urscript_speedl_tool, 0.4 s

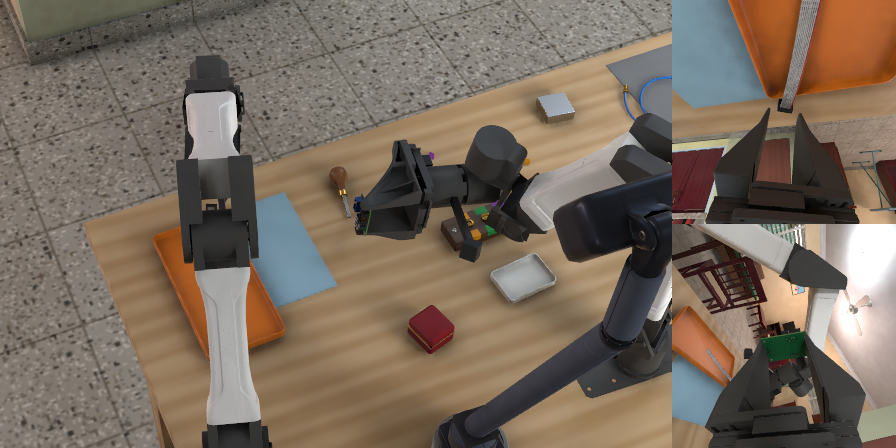R 72 1139 916, -97 -11 -23, 10 -99 7, 44. L -155 1337 1108, -9 95 28, -100 -7 -6, 32. Camera 1371, 2 78 62, 100 -3 0

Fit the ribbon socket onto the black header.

speedl(in_tool([0.000, 0.000, 0.000, 0.00, 0.00, 0.00]), a=5) # right
rq_move(140) # right
speedl(in_tool([0.007, -0.001, 0.009, 0.00, 0.01, 0.00]), a=5) # left
rq_move(146) # left
